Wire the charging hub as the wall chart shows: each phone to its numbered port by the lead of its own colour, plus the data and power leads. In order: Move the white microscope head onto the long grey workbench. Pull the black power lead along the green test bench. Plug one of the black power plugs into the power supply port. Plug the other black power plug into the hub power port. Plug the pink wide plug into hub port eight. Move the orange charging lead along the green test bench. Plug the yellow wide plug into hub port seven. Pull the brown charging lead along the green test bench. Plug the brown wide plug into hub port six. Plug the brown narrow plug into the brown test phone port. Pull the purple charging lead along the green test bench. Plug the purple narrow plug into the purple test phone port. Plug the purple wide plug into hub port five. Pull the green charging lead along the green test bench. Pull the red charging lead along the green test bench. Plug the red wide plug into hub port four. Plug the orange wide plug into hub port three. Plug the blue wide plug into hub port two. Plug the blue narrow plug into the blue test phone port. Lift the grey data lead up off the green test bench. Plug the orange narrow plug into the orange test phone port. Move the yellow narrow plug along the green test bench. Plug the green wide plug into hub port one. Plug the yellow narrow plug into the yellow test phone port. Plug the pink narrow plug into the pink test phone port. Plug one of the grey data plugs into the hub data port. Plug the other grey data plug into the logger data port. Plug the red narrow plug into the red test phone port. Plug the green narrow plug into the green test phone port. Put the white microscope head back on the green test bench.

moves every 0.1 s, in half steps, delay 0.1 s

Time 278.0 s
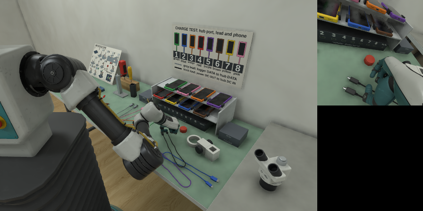C532 R508665448494598520596500529009t518530606i518564608m506543574r490540566l479539560e483609350

R488524539
R488534537
R491536523
R495530511
R497520502
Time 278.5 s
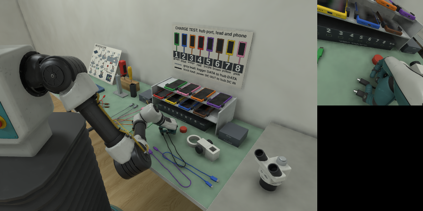C532 R506672454493598520596501529009t518530606i518564608m506543574r490540566l479539560e473619357

hold
R499514498499500498500t500503503i501494500
R501514497499500498500t500503503
Ri501494499
R501514497i501494500
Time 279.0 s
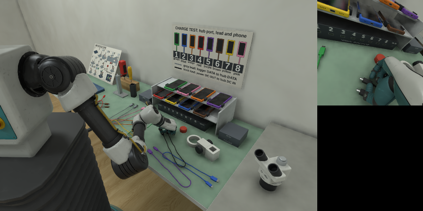C532 R505673455493598520595500530003t518533605i518560608m506543574r490540566l479539560e472619358

Rt499502501i500495500
Rt499500500i500498498l500500499
Rt500507497i501492494m500500497r500500498l500500498
Rt501514493i503486490r500500497l501500497
Rt502516492i504484489m500500497
